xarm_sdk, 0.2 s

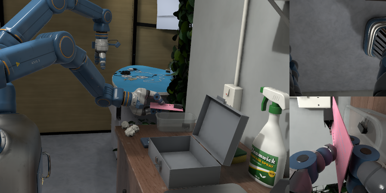R 612 238 104, 98 -9 -18, -17 4 -98, 0, tips 0 -11 116, 15 9 120, -15 9 120. L 420 590 214, 0 0 -100, 0 -100 0, 115, tips 0 72 116, 15 -71 117, -15 -71 117. Camera 261 -894 449, 24 94 -26, 97 -24 5
right.set_servo_cartesian([611.9, 237.7, 104.3, -100.2, 1.2, -95.3])
right.set_gripper_position(0)
right.move_thumb(0.0, -11.3, 115.6)
right.move_index(15.3, 8.9, 120.0)
right.move_middle(-15.3, 8.9, 120.0)
left.set_servo_cartesian([420.0, 590.0, 214.1, 180.0, 0.0, 0.0])
left.set_gripper_position(850)
left.move_thumb(0.0, 72.0, 115.6)
left.move_index(15.2, -70.7, 117.3)
left.move_middle(-15.2, -70.7, 117.3)

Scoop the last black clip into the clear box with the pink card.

right.set_servo_cartesian([613.2, 237.2, 102.9, -103.4, 0.6, -95.3])
right.move_thumb(0.0, -6.4, 113.1)
right.move_index(15.3, 6.4, 118.8)
right.move_middle(-15.3, 4.7, 118.1)
left.set_servo_cartesian([420.1, 589.9, 214.1, 180.0, 0.0, 0.0])
